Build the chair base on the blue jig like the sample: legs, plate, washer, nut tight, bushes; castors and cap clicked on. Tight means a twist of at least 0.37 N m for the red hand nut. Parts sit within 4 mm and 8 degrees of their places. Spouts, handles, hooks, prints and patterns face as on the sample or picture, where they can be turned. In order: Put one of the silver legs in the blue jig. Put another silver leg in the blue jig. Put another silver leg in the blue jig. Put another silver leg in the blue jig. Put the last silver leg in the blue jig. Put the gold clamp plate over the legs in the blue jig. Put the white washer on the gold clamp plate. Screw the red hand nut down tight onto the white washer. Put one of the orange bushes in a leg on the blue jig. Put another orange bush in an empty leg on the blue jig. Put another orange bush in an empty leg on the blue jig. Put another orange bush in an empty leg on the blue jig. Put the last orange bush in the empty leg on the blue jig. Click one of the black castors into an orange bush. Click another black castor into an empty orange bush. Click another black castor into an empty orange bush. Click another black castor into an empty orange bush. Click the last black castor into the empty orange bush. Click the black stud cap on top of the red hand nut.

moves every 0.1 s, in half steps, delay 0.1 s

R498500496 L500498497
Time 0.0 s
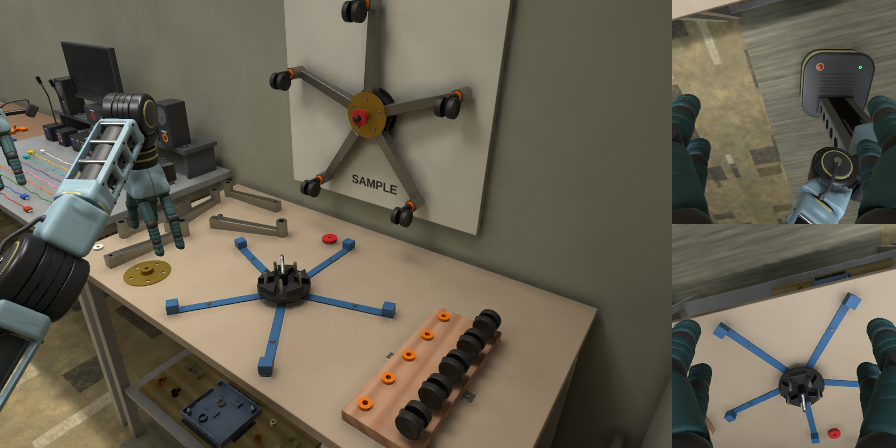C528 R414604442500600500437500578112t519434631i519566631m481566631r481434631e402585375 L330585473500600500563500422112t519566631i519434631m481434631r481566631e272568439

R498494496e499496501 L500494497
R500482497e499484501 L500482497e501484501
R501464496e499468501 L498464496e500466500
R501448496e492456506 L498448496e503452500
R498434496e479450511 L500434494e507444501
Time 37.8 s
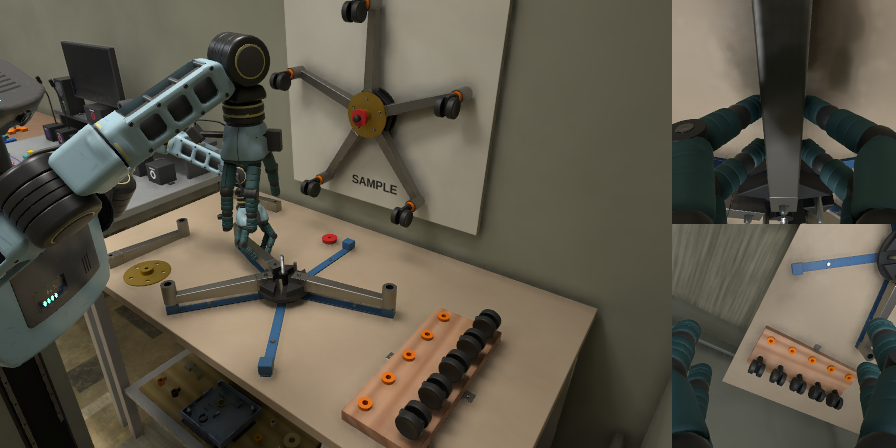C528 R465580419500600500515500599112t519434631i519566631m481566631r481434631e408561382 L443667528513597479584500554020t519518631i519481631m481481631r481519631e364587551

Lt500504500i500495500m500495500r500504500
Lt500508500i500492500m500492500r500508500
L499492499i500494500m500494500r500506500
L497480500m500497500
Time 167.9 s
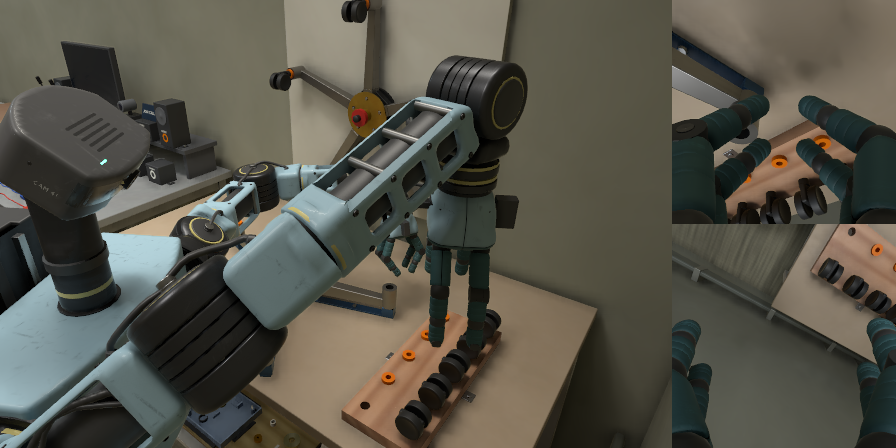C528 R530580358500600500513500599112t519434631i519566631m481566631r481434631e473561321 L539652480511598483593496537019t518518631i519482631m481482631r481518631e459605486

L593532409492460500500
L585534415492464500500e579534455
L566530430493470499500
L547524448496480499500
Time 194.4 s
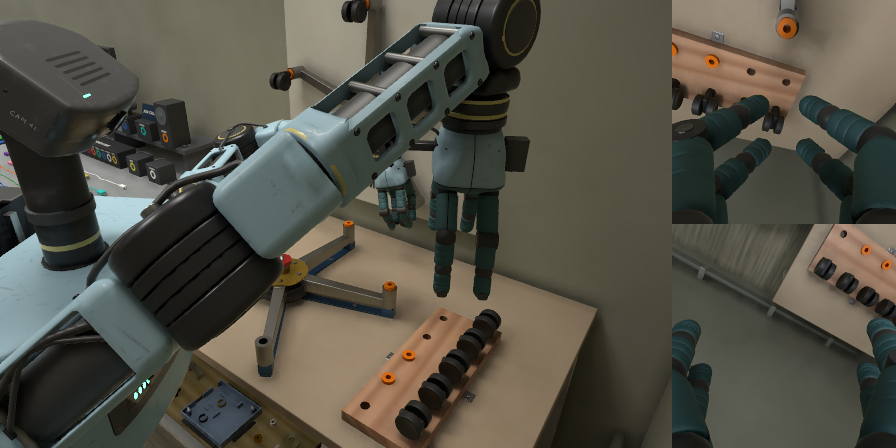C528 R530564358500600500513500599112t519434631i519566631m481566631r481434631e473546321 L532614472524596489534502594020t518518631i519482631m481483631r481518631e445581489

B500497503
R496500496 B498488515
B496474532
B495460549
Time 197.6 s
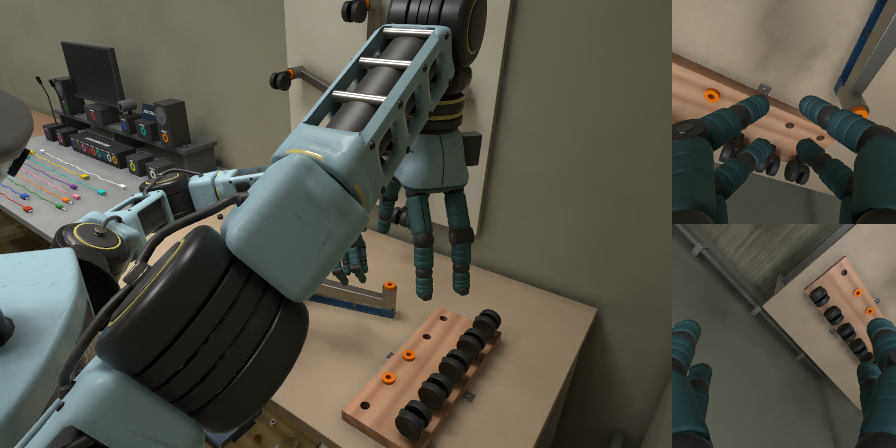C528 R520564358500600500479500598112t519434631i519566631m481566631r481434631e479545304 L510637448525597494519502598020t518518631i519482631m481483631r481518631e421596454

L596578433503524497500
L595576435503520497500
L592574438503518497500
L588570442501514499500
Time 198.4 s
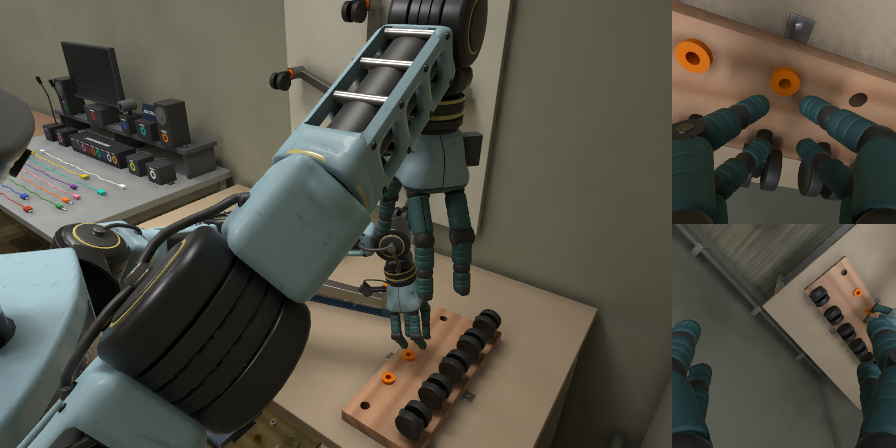C528 R520564358500600500479500598112t519434631i519566631m481566631r481434631e479545304 L537660431524597490536501593020t518518631i519482631m481483631r481518631e447609440

L501502496501500499500
L499498499
hold
hold
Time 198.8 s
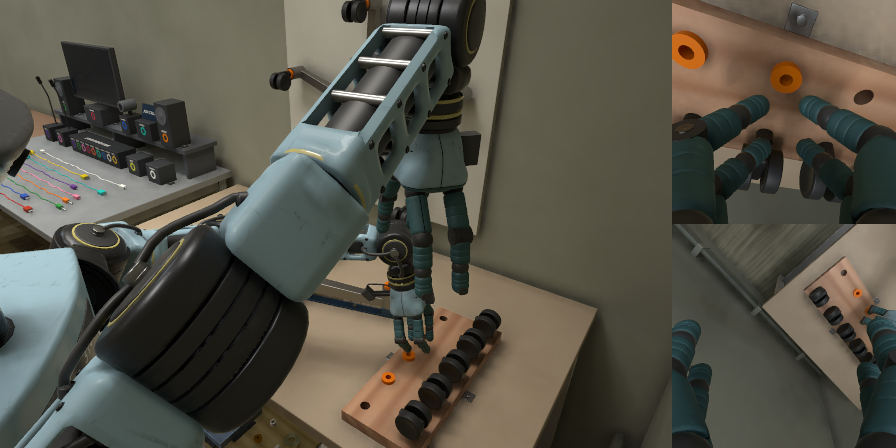C528 R520564358500600500479500598112t519434631i519566631m481566631r481434631e479545304 L538660431524597491536500593020t518518631i519482631m481483631r481518631e448609440

L499512499
L499528499
L499538499
L499534499501500499500
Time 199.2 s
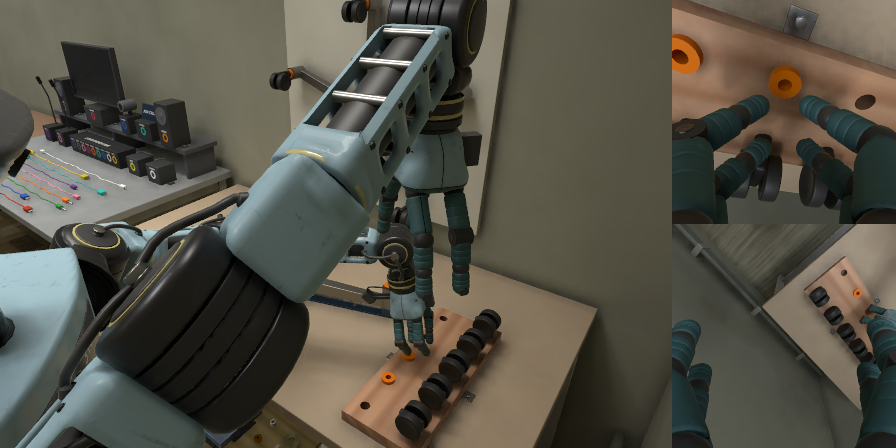C528 R520564358500600500479500598112t519434631i519566631m481566631r481434631e479545304 L538664431524597491536500593020t518518631i519482631m481483631r481518631e448610440

L499524499
hold
hold
L497498497t500495500i500499500m500505500r500495500
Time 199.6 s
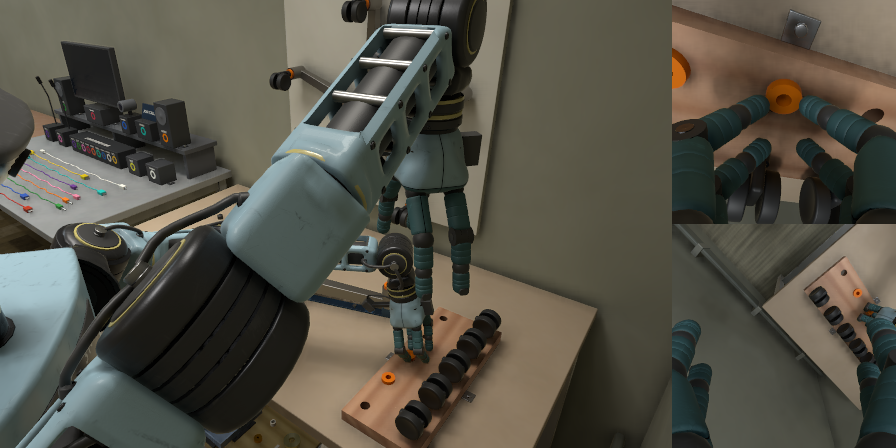C528 R520564358500600500479500598112t519434631i519566631m481566631r481434631e479545304 L538667431525597491536500593020t518518631i519482631m481483631r481518631e448611439

hold
Lt500501500m500505500r500495500
Lm500505500r500495500
Lm500505500r500495500
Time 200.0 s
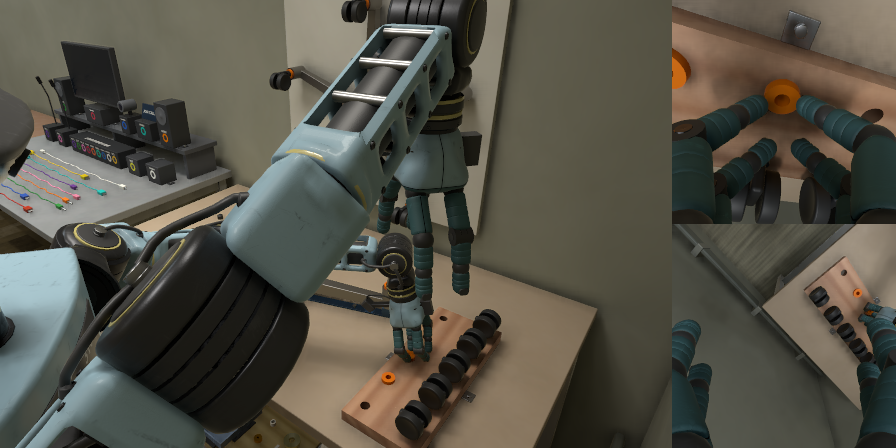C528 R520564358500600500479500598112t519434631i519566631m481566631r481434631e479545304 L538667431525597491536500593020t518517631i519481631m481488631r481512631e447611439

Lm500505500r500495500
Lm500505500r500495500
Lt500499500m500505500r500495500
Lt500493498i500508498m500508496r500492496
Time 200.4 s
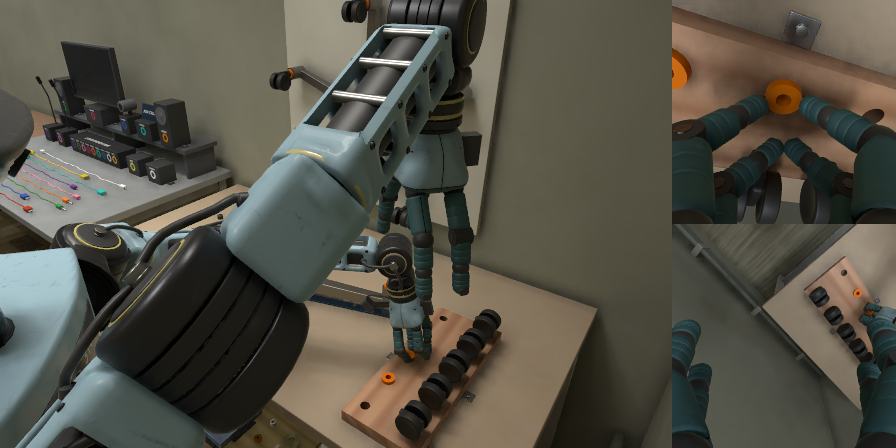C528 R520564358500600500479500598112t519434631i519566631m481566631r481434631e479545304 L538667431525597491536500593021t518518631i519481631m481493631r481507631e447611439

Li500509498
Lt500494498i500509498m500508496r500492496
Lt500496499i500507498
Lt500497499i500505498m500509496r500491496
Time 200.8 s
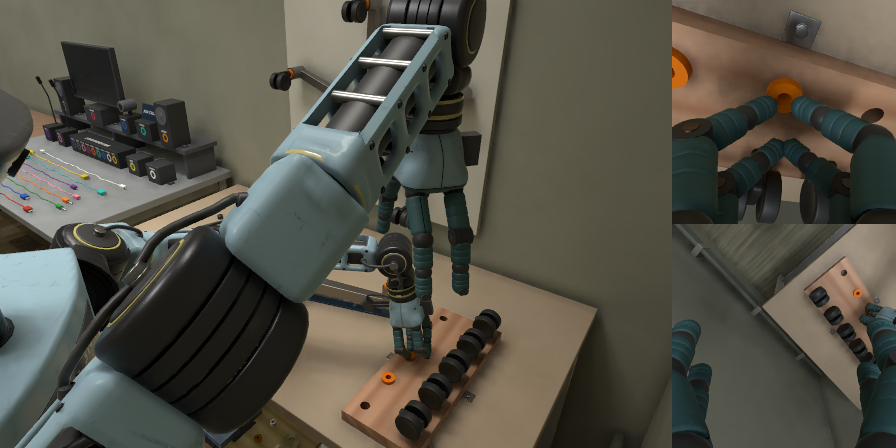C528 R520564358500600500479500598112t519434631i519566631m481566631r481434631e479545304 L538667431525597491536500593009t518512630i519488629m481494630r481506630e447611439

Lt500496498i500507497m500511495r500489495
Lt500495498i500508497m500512494r500488494
Lt500494498i500509497m500513494r500487494
Lt500493498i500510496m500514493r500486493
L499498499t500492497i500512495m500515492r500485492
L499496499i500513494m500516491r500484491
L499492499t500491496i500514494m500517491r500482491
L499488499t500490496i500515493m500518490r500481490
L497478497t500492497i500512495m500515492r500485492
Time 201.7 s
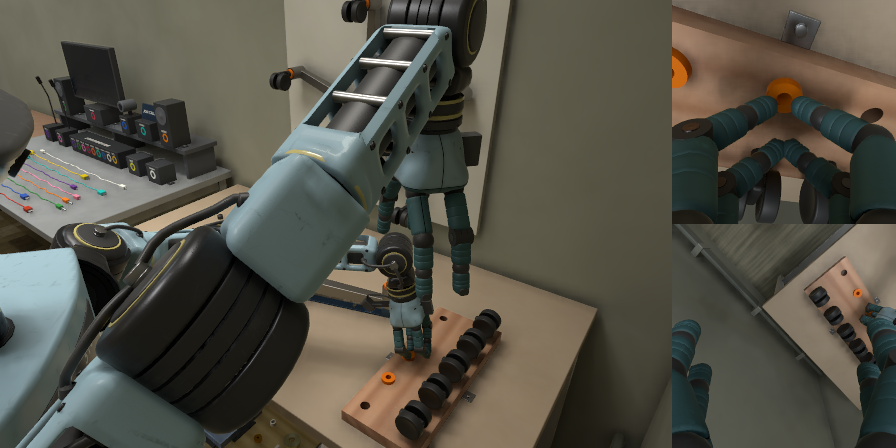C528 R520564358500600500479500598112t519434631i519566631m481566631r481434631e479545304 L538667431524597491536500593008t518512630i519488629m481495630r481505630e447611439

L497464497
L489456501500502500500
L473454506500504500500
L446458515501510501500
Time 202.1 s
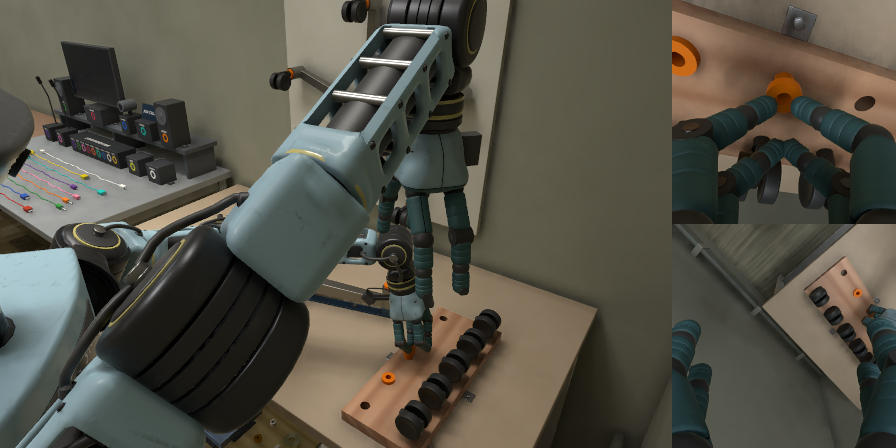C528 R520564358500600500479500598112t519434631i519566631m481566631r481434631e479545304 L537661431525597491536500593008t518512630i519488630m481495630r481505630e446609441

L416464524501514501500t500491496i500514494m500517491r500483491
L391472534500518503500t500489495i500517492m500520489r500480489
L377476537500522503500t500487494i500521490m500523486r500477486
L372480540500524503500t500484492i500524487m500526483r500474483
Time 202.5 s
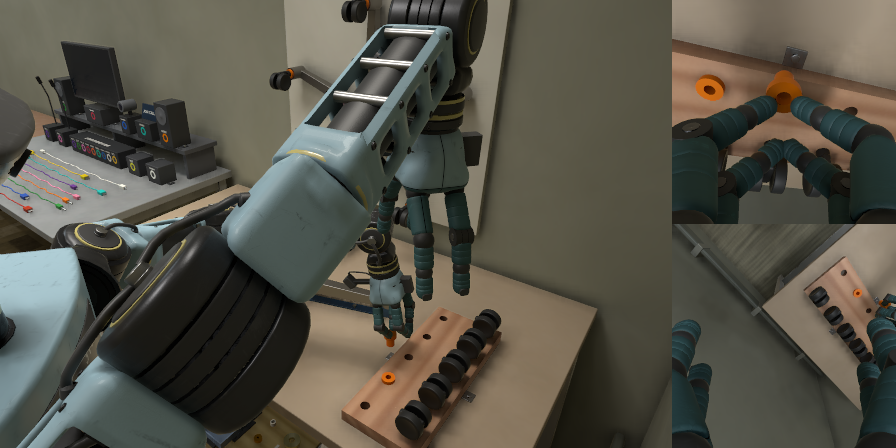C528 R520564358500600500479500598112t519434631i519566631m481566631r481434631e479545304 L523655436524597490544499590008t518512630i519487630m481495630r481505630e431605450

L370480539500524503500t500482491i500527484m500529480r500471480
L369482540500526503500i500528483m500530479r500471479
L369482540500526503500t500481490i500529482m500530478r500470478
L370482542500526503500m500531477r500469477
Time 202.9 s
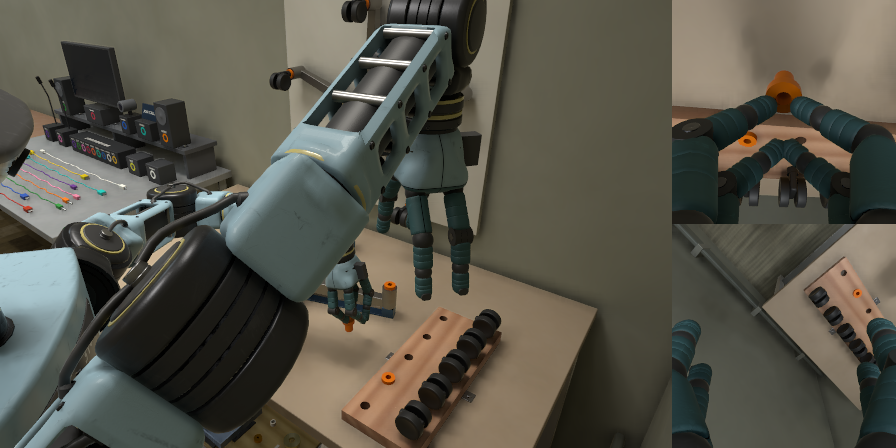C528 R520564358500600500479500598112t519434631i519566631m481566631r481434631e479546304 L501652443521597487556498583008t518512630i519488630m481495630r481505630e410594455

L370480542500526503500
L370480542500528503500e400410479
L370480542500528503500
L370482542499528501500
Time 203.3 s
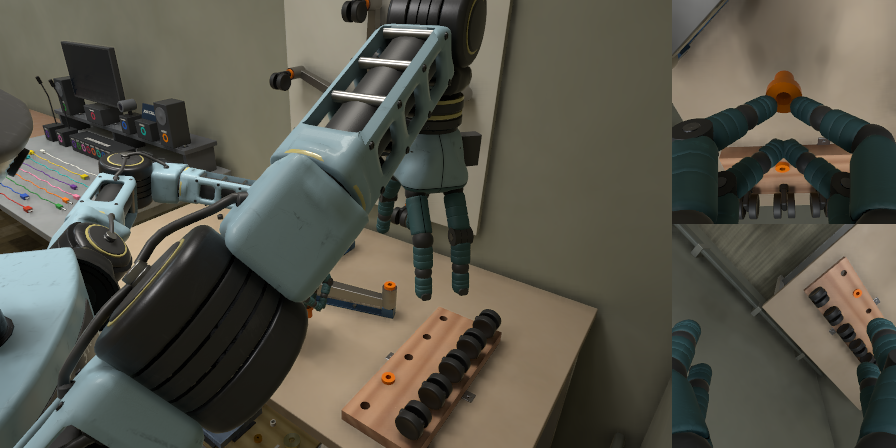C528 R520564358500600500479500598112t519434631i519566631m481566631r481434631e479546304 L479649450518597485568499573008t518512630i519487630m481495630r481505630e392578452

L369482540499528501500
L369482540499530501500
L369480540499530501500
L369482540499530501500e434470451
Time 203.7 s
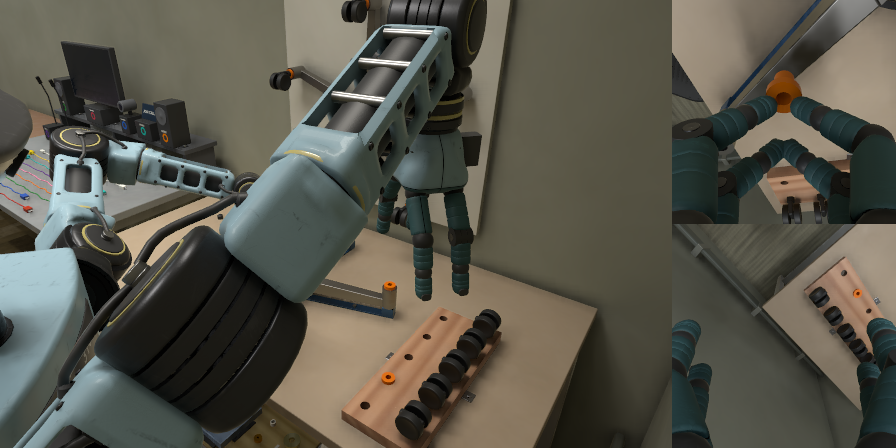C528 R520564358500600500479500598112t519434631i519566631m481566631r481434631e479546304 L457647458515597482579499561008t518512630i519487630m481495630r481505630e379566444

L370484539497528500500
L369486537499528499500
L367488536499528499500
L367492536500526500500
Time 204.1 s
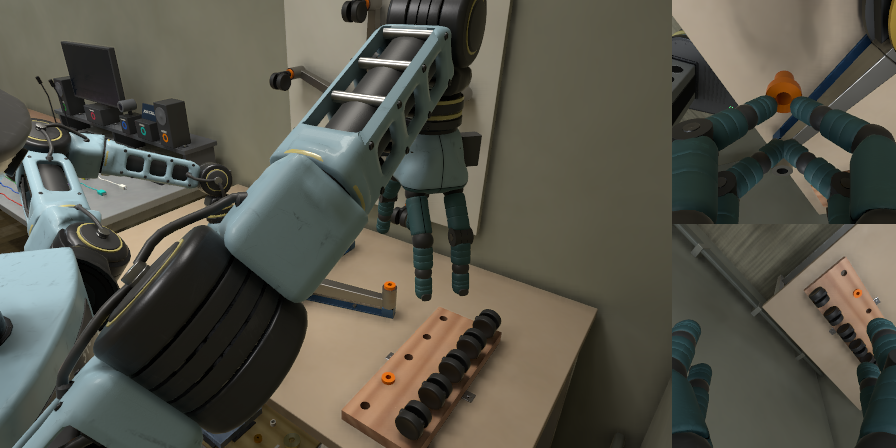C528 R520564358500600500479500598112t519434631i519566631m481566631r481434631e479546304 L436644465513597478588499547008t518512630i519487630m481495630r481505630e368563435

L366498535499524501500
L368502532499522501500e464506465
L371506529499520501500
L386510524500516500500
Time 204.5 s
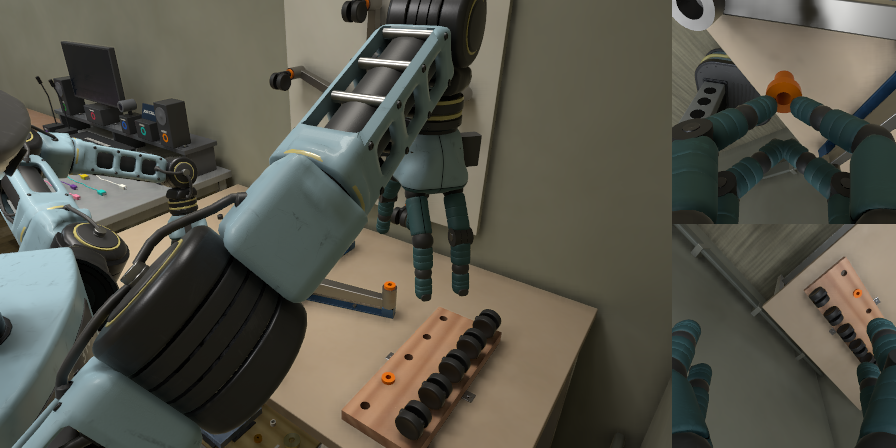C528 R520564358500600500479500598112t519434631i519566631m481566631r481434631e479546304 L414644471510597476594499534008t518512630i519487630m481495630r481505630e361563428

L410512518500512500500
L441510511
L468506506
Lt500485493i500523488m500525484r500476484
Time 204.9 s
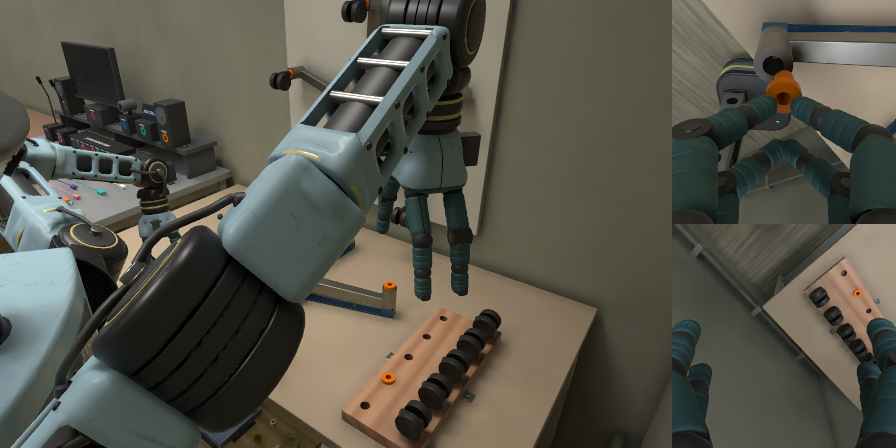C528 R520564358500600500479500598112t519434631i519566631m481566631r481434631e479546304 L399646474509596475596499528008t518512630i519487630m481495630r481505630e359564426

Lt500491496i500514493m500516491r500484491
Lt500493497i500512494m500515492r500486492
hold
L500498497501500501500i500512495r500485492
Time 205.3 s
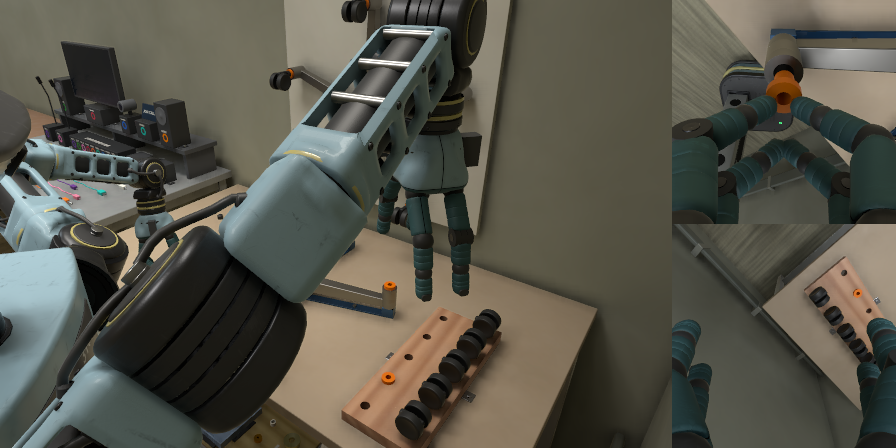C528 R520564358500600500479500598112t519434631i519566631m481566631r481434631e479546304 L398646474508597475596499528008t518512630i519487630m481495630r481506630e359564426

L500504497506500505500
L501508496510500509500
L501508496
hold
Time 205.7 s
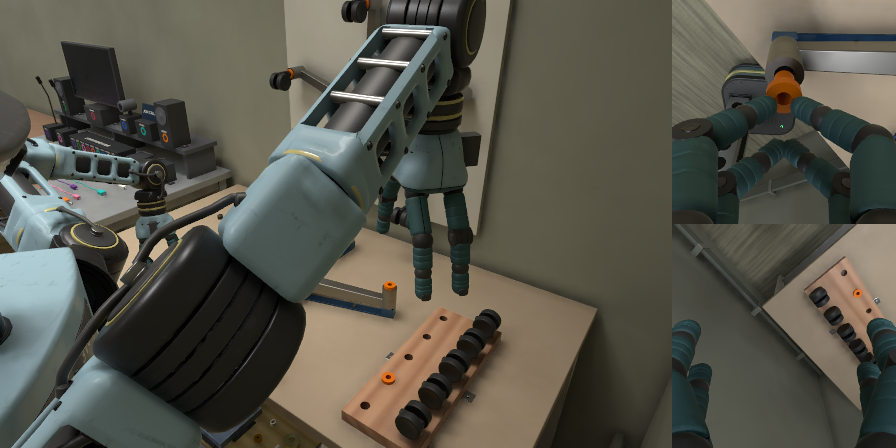C528 R520564358500600500479500598112t519434631i519566631m481566631r481434631e479546304 L399647474505598478596501528008t518512630i519487630m481495630r481506630e360562426

L500500497503500500500
hold
hold
hold
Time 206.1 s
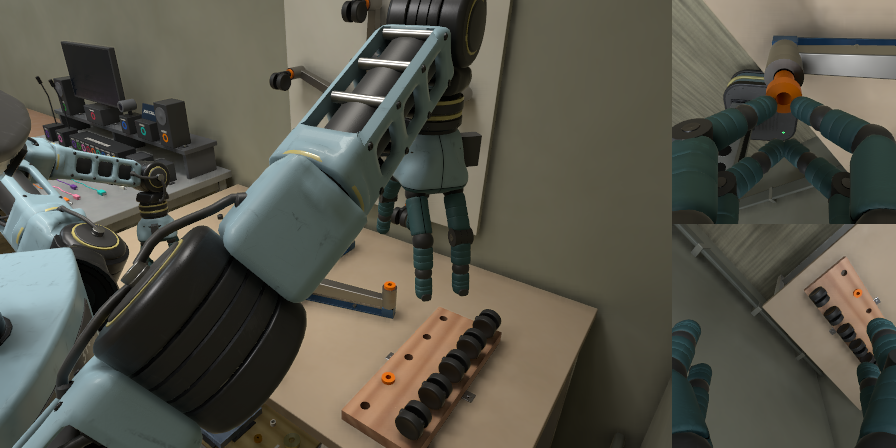C528 R520564358500600500479500598112t519434631i519566631m481566631r481434631e479546304 L399647474504598480596502528008t518512630i519487630m481495630r481506630e359562425

hold
L499500499501500499500
L499504499
L497508497
L497506497
Lt500492497i500514494m500517491r500483491
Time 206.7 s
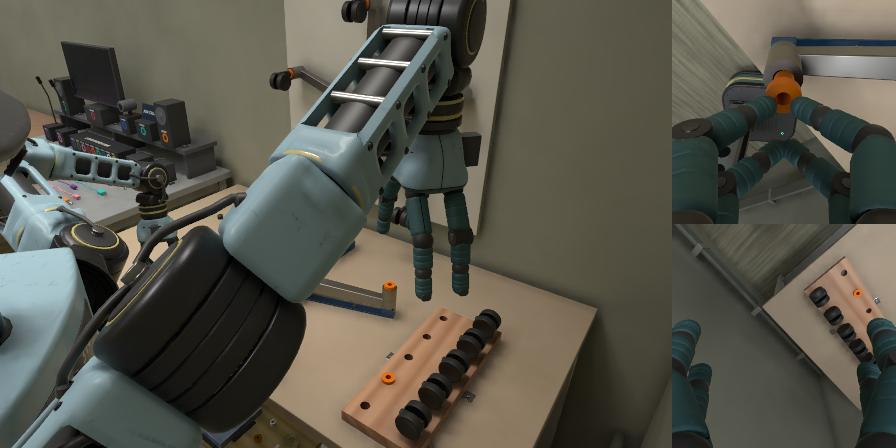C528 R520564358500600500479500598112t519434631i519566631m481566631r481434631e479546304 L399648474505598481596501528008t518512629i519487630m481495630r481506630e359562425

Lt500493497i500513494m500515492r500485492
Lt500491496i500516493m500518490r500481490
Lt501488495i500519490m500521487r500478487
Lt501486493i500523488m500524484r500475484
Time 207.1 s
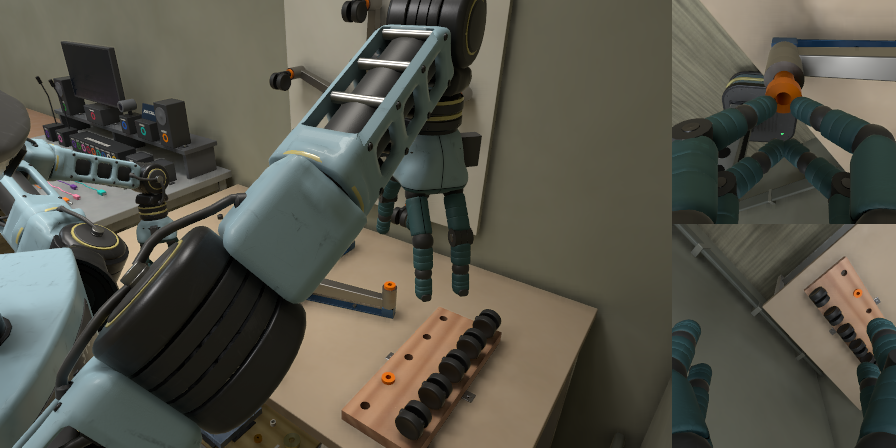C528 R520564358500600500479500598112t519434631i519566631m481566631r481434631e479546304 L399648474505598481596501528008t518512629i519487630m481495630r481505630e359562425

L499506499t500483491i500527484m500529480r500471480
L499512499t500481490i500530482m500531478r500469478
L499522499
L499528499
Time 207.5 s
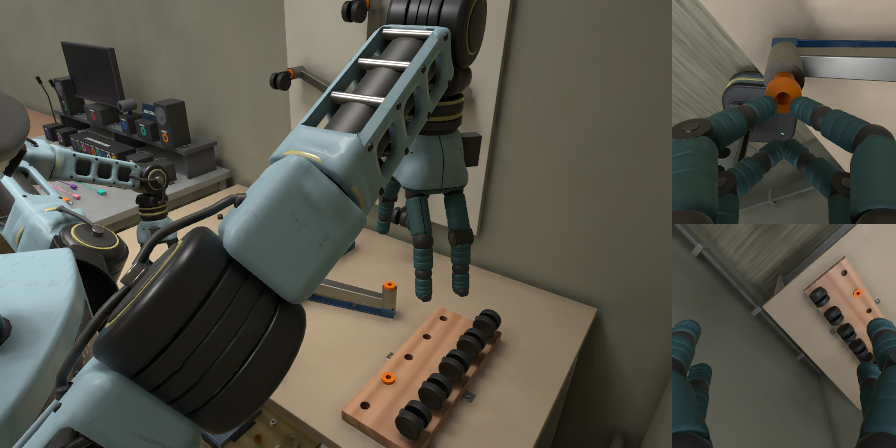C528 R520564358500600500479500598112t519434631i519566631m481566631r481434631e479546304 L399649474505598481596501528008t518512629i519487630m481495630r481505630e359563426

L500532497
L500532497
L500530497
L500526497
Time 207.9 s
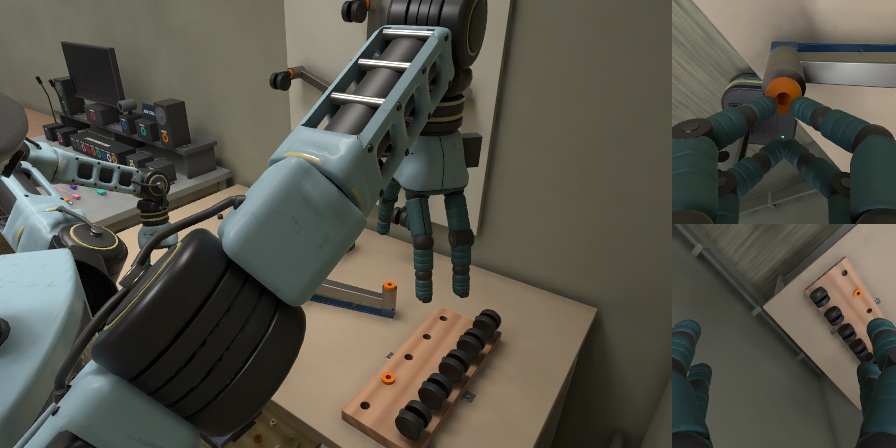C528 R520564358500600500479500598112t519434631i519566631m481566631r481434631e479546305 L399653474504598481596501528008t518512629i519487630m481495630r481505630e360564427

L498520496
hold
L500520497
hold
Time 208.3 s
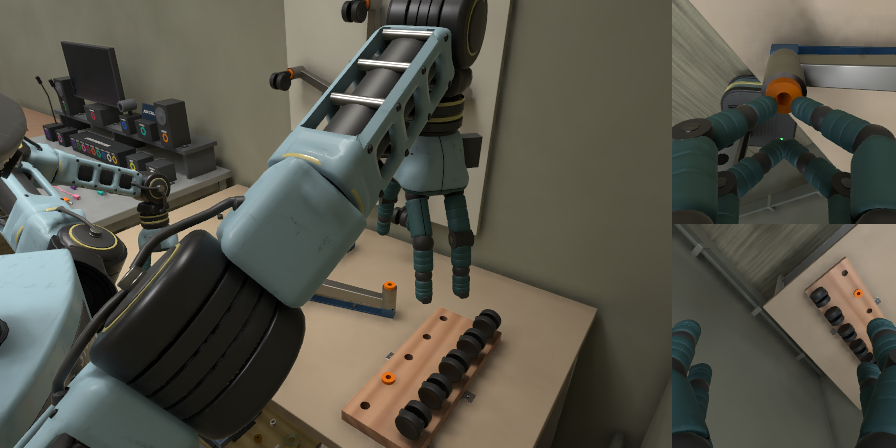C528 R520564357500600500479500598112t519434631i519566631m481566631r481434631e479546305 L399653474504598483596501528008t518512629i519488629m481495630r481505630e360564427

hold
L499512499t500475486i500536475m500537470r500463469
L499506499t500474484i500538472m500538467r500461466
L499502499
L499500499r500462467
L499498499t500480490i500530482m500528479r500471478
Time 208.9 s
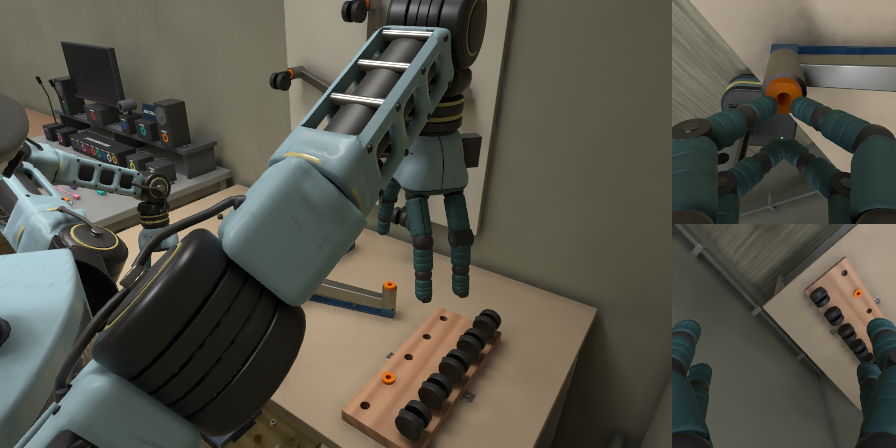C528 R520565358500600500479500598112t519434631i519566631m481566631r481434631e479546305 L399653474504598481596501528008t518512629i519488629m481496630r481505630e360564427

L499496499t500494498i500512495m500507494r500493494
L500494497t500504502i500497501m500489501r500510501
L500490497t500506502i500494502m500487501r500512501
L503482497t501507502i500493502m500489502r500511502
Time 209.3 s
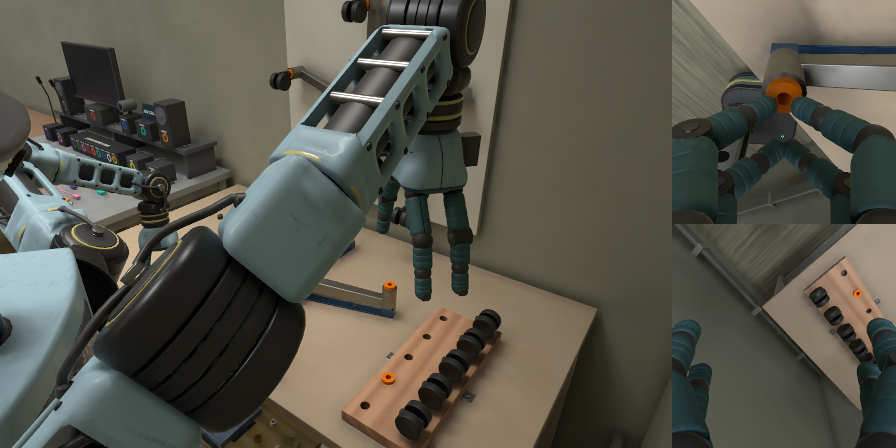C528 R520564358500600500479500598112t519434631i519566631m481566631r481434631e479546304 L399653474505598481596501528010t518513630i519487630m481491629r481509630e360563427

L510476492t500504501i500495501
L532476483500502500500t500501500i500499500
L559480470e507496507
L589488459e515500519
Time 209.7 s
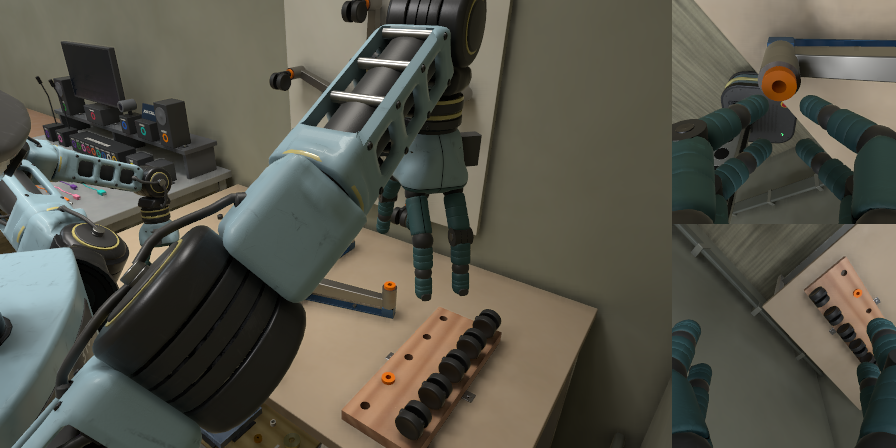C528 R520564358500600500479500598112t519434631i519566631m481566631r481434631e479546304 L402649473505598481596501527020t518518631i519482631m481483631r481517631e360562426

L607494451499502499500e523504529
L618498445e530508538
L620502442499504499500
L619502440499504499500
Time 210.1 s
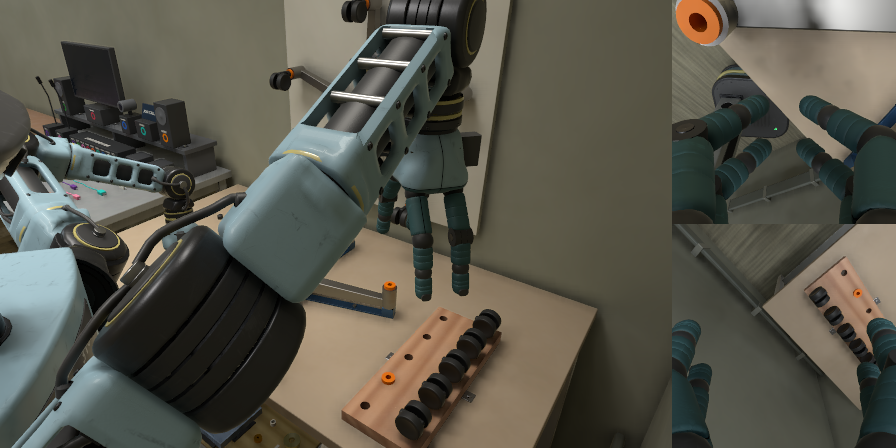C528 R520564358500600500479500598112t519434631i519566631m481566631r481434631e479546304 L420648465504598480597501526020t518518631i519482631m481483631r481518631e365562432

L617504439
L619506438497502497500
L619506438497504497500
L619508438
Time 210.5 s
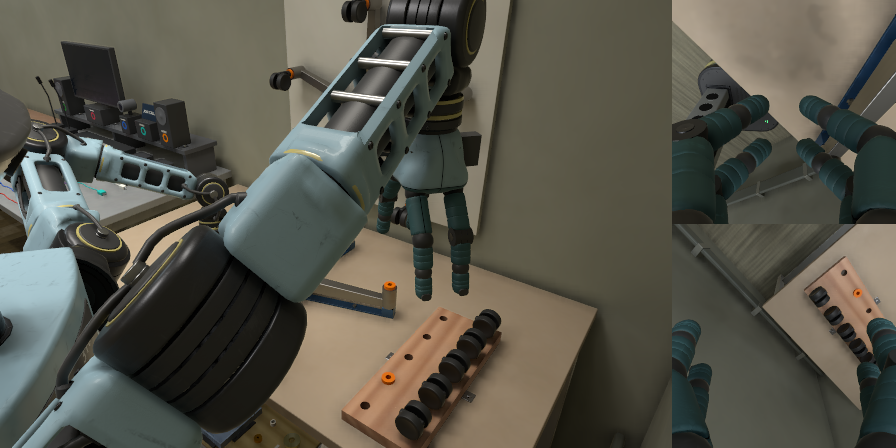C528 R520564358500600500479500598112t519434631i519566631m481566631r481434631e479546304 L441649455504598479597502524020t518518631i519482631m481483631r481518631e374566441

L619508438497504497500
L617510436
L617510436497504497500
L617510436
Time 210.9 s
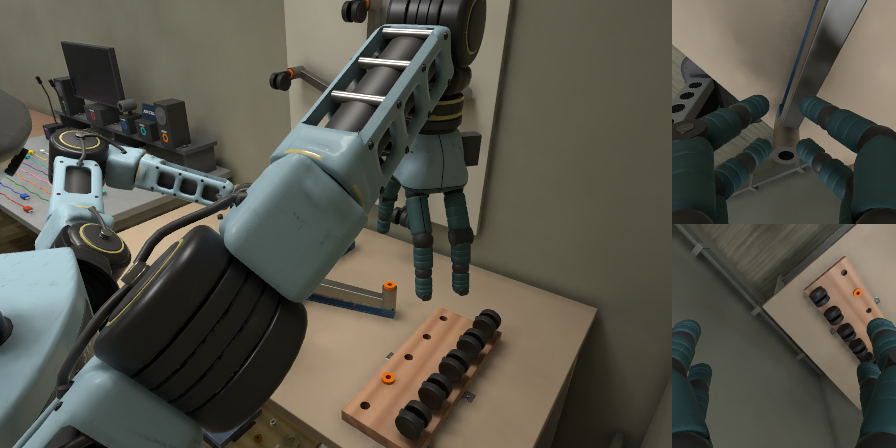C528 R520564358500600500479500598112t519434631i519566631m481566631r481434631e479545304 L461651444503597478598502522020t518518631i519482631m481483631r481518631e388575451

L617512436500504497500
L617512436500504497500
L617514436
L617514436498502496500
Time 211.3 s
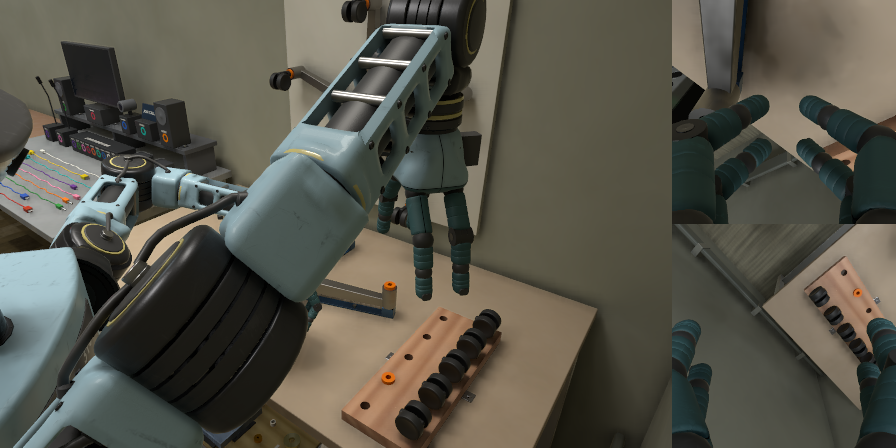C528 R520564358500600500479500598112t519434631i519566631m481566631r481434631e479545304 L481653434503597477598501519020t518518631i519482631m481483631r481518631e407591455

L617516436498504496500e621572486
L616516438
L617518439500504497500
L615518442
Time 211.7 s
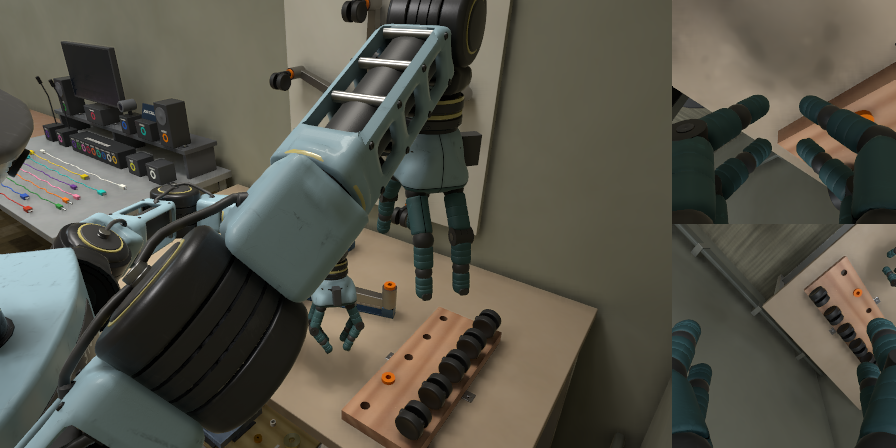C528 R520564358500600500479500598112t519434631i519566631m481566631r481434631e479546305 L502656423504597475598501517020t518518631i519482631m481483631r481518631e427602451

L606518445499504499500
L586516456
L564514469
L535508483
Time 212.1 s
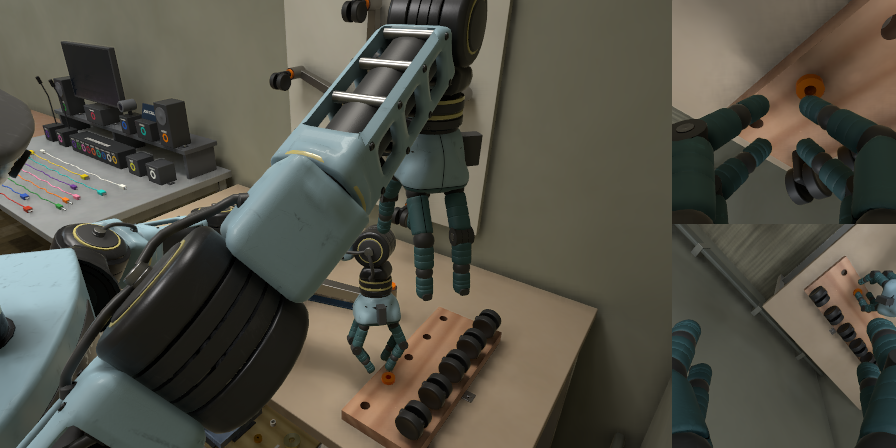C528 R520564358500600500479500598112t519434631i519566631m481566631r481434631e479546305 L519659414503596474599501516020t518518631i519482631m481483631r481518631e443607443

L515504492
hold
L499500499
hold
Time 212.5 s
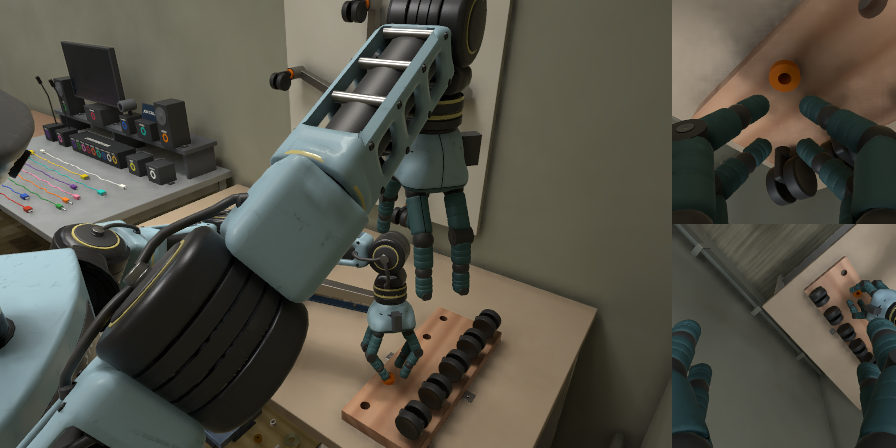C528 R520564358500600500479500598112t519434631i519566631m481566631r481434631e478546305 L522660413504597474599500516020t518518631i519482631m481483631r481518631e445608442

hold
L499514499501500499500
L497528500
L497536500
L497534500
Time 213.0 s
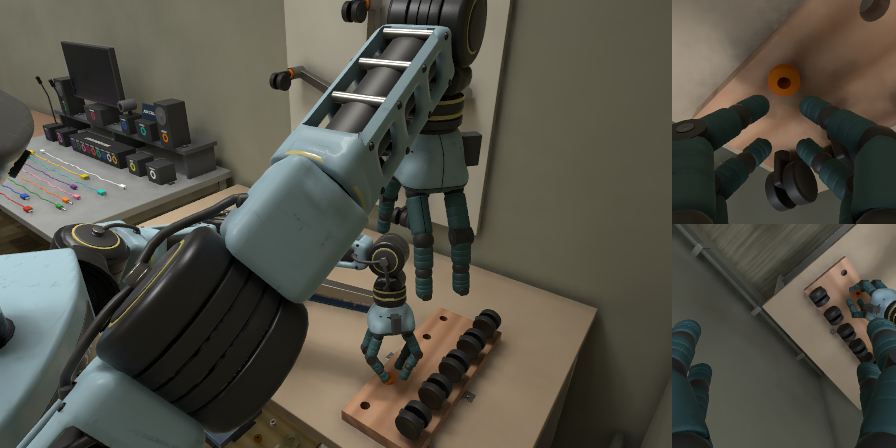C528 R520564358500600500479500598112t519434631i519566631m481566631r481434631e479546305 L522663413504597474599500515020t518518631i519482631m481483631r481518631e445609442

L499522499
hold
hold
L499500499t500495500i500505500m500505500r500495500
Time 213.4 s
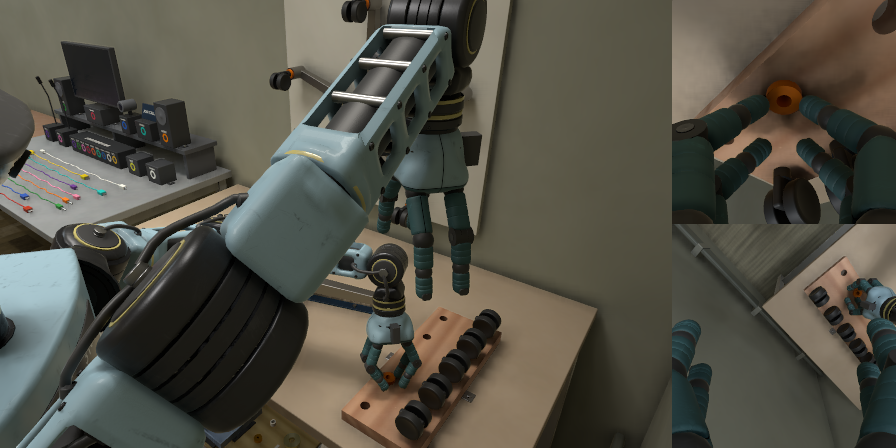C528 R520564358500600500479500598112t519434631i519566631m481566631r481434631e479546305 L522667413504597475599500515020t518518631i519482631m481483631r481518631e445610442

hold
Lt501500500i500499500m500505500r500495500
Lt500501500i500499500m500505500r500495500
Lm500505500r500495500
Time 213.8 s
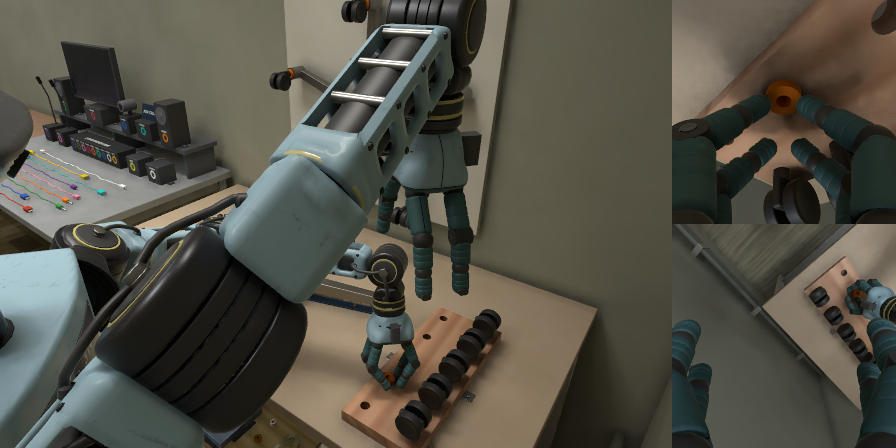C528 R520564358500600500479500598112t519434631i519566631m481566631r481434631e479546305 L522667413504597475599500516019t519517631i519482631m481488631r481512631e445610441

Lm500505500r500495500
Lm500505500r500495500
Lt500498499i500502499m500501499r500499499
Lt500493498i500510497m500507496r500492496
Lr500493496
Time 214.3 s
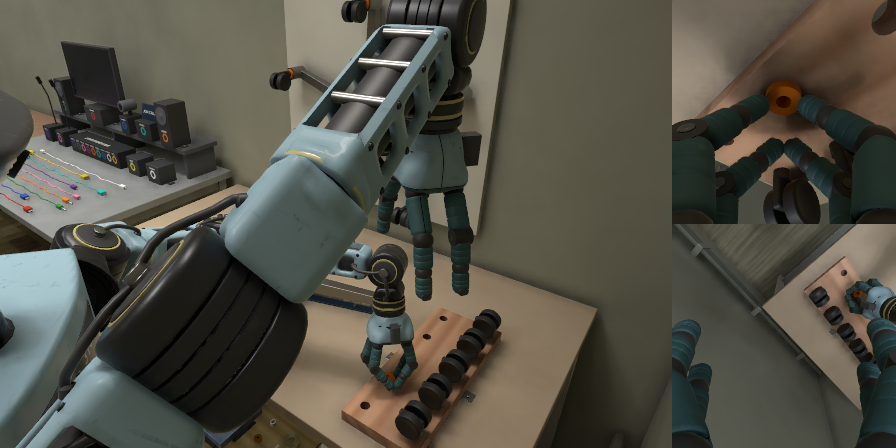C528 R520564358500600500479500598112t519434631i519566631m481566631r481434631e479546305 L522667413504597475599500516018t518516631i519483631m481493631r481508631e445610441

Lr500493497
Lt500495499i500508498m500508497r500492497
Lt500496498i500507497m500509496r500491496
Lt500495498i500509497m500510496r500490496
Lt500494498i500510496m500511495r500488495
Lt500493497i500511495m500512494r500487494
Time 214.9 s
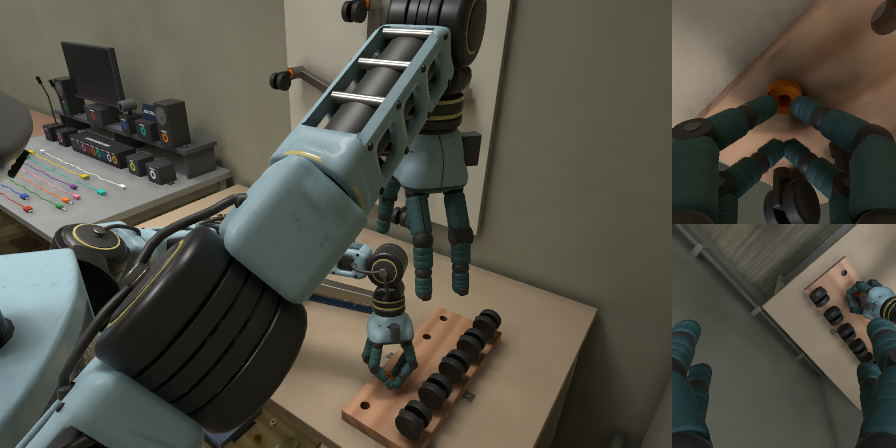C528 R520564358500600500479500598112t519434631i519566631m481566631r481434631e479546305 L522667413504597475599500516008t518512630i519488630m481494630r481505630e445610442

Lt500492497i500512495m500514493r500486493
L497500497t500491496i500514494m500515492r500485492
L497496497
L500494497t500490496i500516493m500517491r500483491
L500488497t500489495i500517492m500518490r500482490
L500478497
L497464497t500492497i500513494m500514493r500486493
L490450499
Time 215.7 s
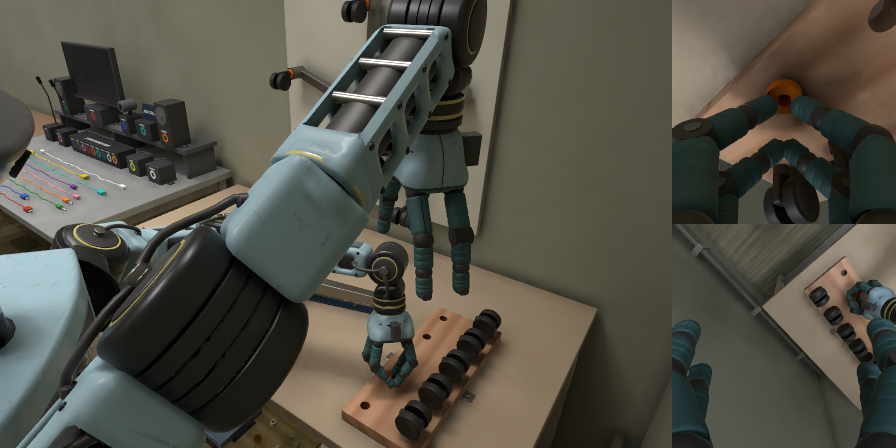C528 R520564358500600500479500598112t519434631i519566631m481566631r481434631e479546305 L523665413504597475599500516008t518512630i519488630m481495630r481505630e445609442

L478442504500498500500
L452440511500494500500r500486492
L423442519500488500500t500490496i500515493m500516491r500484491
L398448523501484501500t500488495i500519491m500519489r500481489
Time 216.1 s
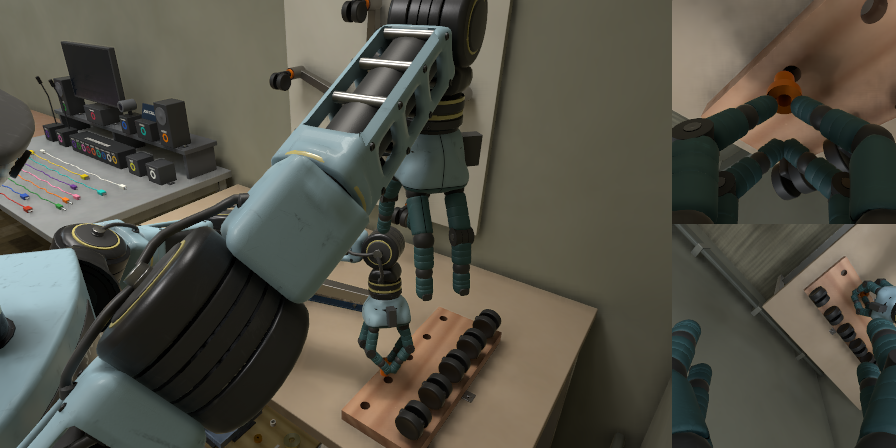C528 R520564358500600500479500598112t519434631i519566631m481566631r481434631e479546305 L518656414505597475598499518008t518512630i519488630m481495630r481505630e438605447

L381452524501480501500t500486493i500522488m500522486r500478486
L374458523500478500500t500484492i500525486m500525484r500475484
L372464522499478501500t500482490i500528483m500528481r500472481
L371472520499478501500t500481490i500529482m500529480r500471480
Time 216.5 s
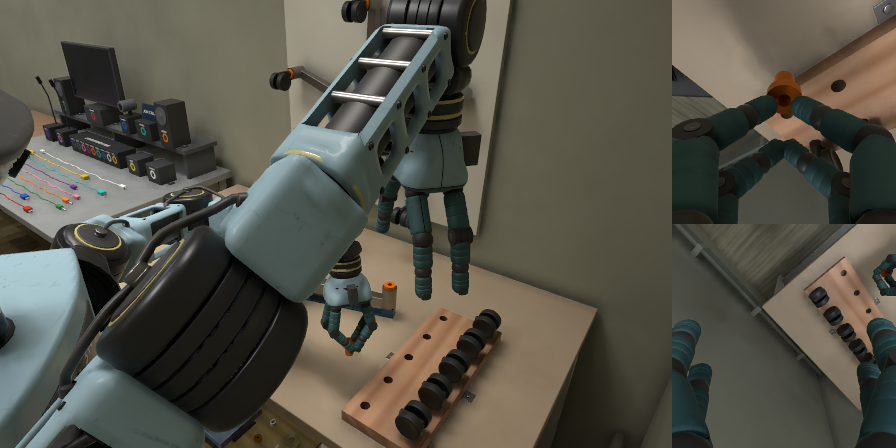C528 R520564358500600500479500598112t519434631i519566631m481566631r481434631e479546305 L499648419509597477596498529008t519512630i519488630m481495630r481505630e417596454

L369478519499478501500t500480489i500530481m500530479r500470478
L369486519499480501500i500531480
L372494519497482503500
L389502515497486503500
